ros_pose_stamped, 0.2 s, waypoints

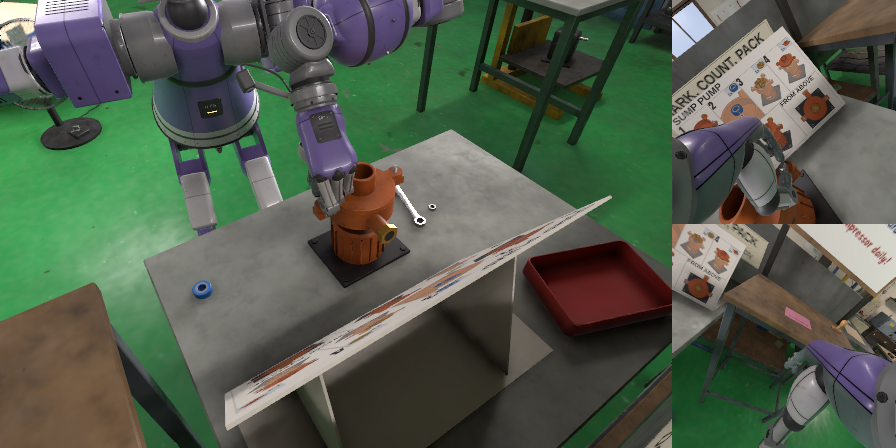R 420 -434 217, 0 0 -100, 100 0 0, 96, tips 15 -12 123, 21 106 124, 4 106 125, -13 107 122. L 536 104 141, -1 1 -100, -100 -1 1, 9, tips 18 -30 106, 18 -63 108, 7 -44 66, -10 -41 58. Base. Camera 959 -34 550, -66 24 -71, 36 93 -2
right_pose: {position: {x: 0.4197, y: -0.4335, z: 0.2170}, orientation: {x: 0.707, y: 0.707, z: 0.000, w: 0.000}}
right_gripper: {position: 0.0960}
right_thumb: {thumb_x: 0.0149, thumb_y: -0.0120, thumb_z: 0.1231}
right_index: {index_x: 0.0211, index_y: 0.1056, index_z: 0.1242}
right_middle: {middle_x: 0.0039, middle_y: 0.1063, middle_z: 0.1253}
right_ring: {ring_x: -0.0126, ring_y: 0.1067, ring_z: 0.1216}
left_pose: {position: {x: 0.5357, y: 0.1042, z: 0.1413}, orientation: {x: -0.709, y: 0.705, z: 0.005, w: 0.001}}
left_gripper: {position: 0.0088}
left_thumb: {thumb_x: 0.0183, thumb_y: -0.0297, thumb_z: 0.1058}
left_index: {index_x: 0.0182, index_y: -0.0630, index_z: 0.1082}
left_middle: {middle_x: 0.0066, middle_y: -0.0438, middle_z: 0.0656}
left_ring: {ring_x: -0.0097, ring_y: -0.0409, ring_z: 0.0583}
base: {forward: 0.0000, left: 0.0000, turn_left: 0.000}

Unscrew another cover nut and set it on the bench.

right_pose: {position: {x: 0.4195, y: -0.4338, z: 0.2169}, orientation: {x: 0.707, y: 0.707, z: 0.000, w: 0.000}}
left_pose: {position: {x: 0.5375, y: 0.1033, z: 0.1412}, orientation: {x: -0.522, y: 0.853, z: 0.000, w: -0.001}}
left_gripper: {position: 0.0016}
left_thumb: {thumb_x: 0.0173, thumb_y: -0.0348, thumb_z: 0.1065}
left_index: {index_x: 0.0182, index_y: -0.0574, index_z: 0.1082}
left_middle: {middle_x: 0.0066, middle_y: -0.0439, middle_z: 0.0745}
left_ring: {ring_x: -0.0097, ring_y: -0.0400, ring_z: 0.0657}
base: {forward: -0.0002, left: 0.0000, turn_left: 0.000}
